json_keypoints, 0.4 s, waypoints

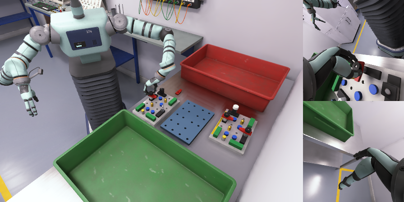R 509 -291 192, 0 0 -100, 100 0 0, 81, tips 13 -10 103, 18 89 104, 3 90 105. L 474 299 77, 0 1 -100, 9 100 1, 26, tips 14 -20 104, 21 -58 105, 5 -58 105. Base. Camera 1290 37 783, -71 23 -67, 33 94 -3
{"right": {"points": [508.9, -291.7, 312.3, 458.5, -291.0, 192.3, 559.1, -291.3, 192.2], "thumb": [12.7, -10.4, 103.3], "index": [17.8, 89.0, 104.3], "middle": [3.4, 89.6, 105.3]}, "left": {"points": [473.7, 297.8, 197.1, 476.1, 321.4, 77.3, 471.9, 275.9, 77.0], "thumb": [13.5, -19.8, 104.3], "index": [20.9, -57.8, 105.2], "middle": [4.6, -58.3, 105.3]}, "base": [0.0, 0.0, 0.000]}

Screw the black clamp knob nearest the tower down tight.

{"right": {"points": [508.2, -291.5, 312.7, 457.9, -290.8, 192.7, 558.5, -291.1, 192.7], "thumb": [12.6, -10.3, 103.3]}, "left": {"points": [473.6, 299.3, 196.2, 455.9, 320.7, 76.3, 491.6, 279.9, 76.0], "thumb": [12.6, -15.4, 104.3], "index": [20.7, -62.0, 105.1], "middle": [5.6, -62.7, 105.3]}, "base": [0.0, -0.1, 0.000]}
